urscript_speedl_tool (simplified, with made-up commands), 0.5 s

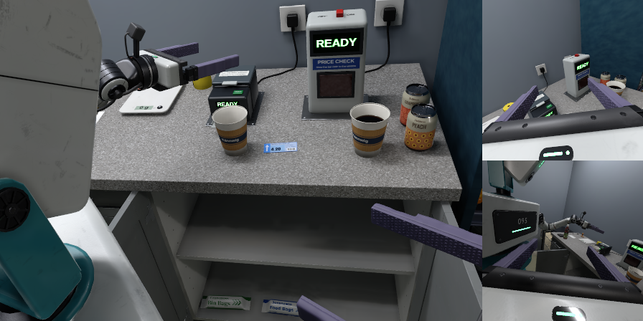R 66 341 263, -74 7 67, 66 -5 75, 128. L -112 364 878, 70 19 69, 70 0 -72, 128. Camera 1553, -8 61 79, 99 13 0

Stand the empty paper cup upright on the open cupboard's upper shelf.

right: speedl(in_tool([0.000, 0.000, 0.000, 0.00, 0.00, 0.00]), a=5)
right: rq_move(0)
left: speedl(in_tool([-0.002, -0.001, 0.008, 0.03, -0.02, 0.00]), a=5)
left: rq_move(0)
